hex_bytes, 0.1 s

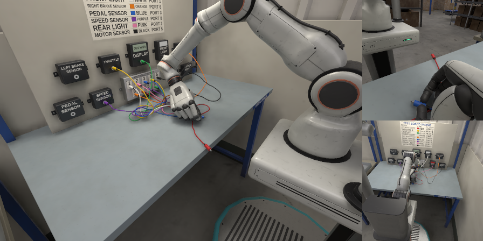R 79 422 716, 51 86 -1, -3 0 -100, 0, tips 25 51 153, 26 79 156, 9 62 97, -14 59 86, -30 57 78. Base. Camera 422, -1 52 86, 100 2 0

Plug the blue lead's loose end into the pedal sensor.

800800800800800800EFF7FE7EF8057FF8118058008008007FA80C8017FD7FB80E800800800
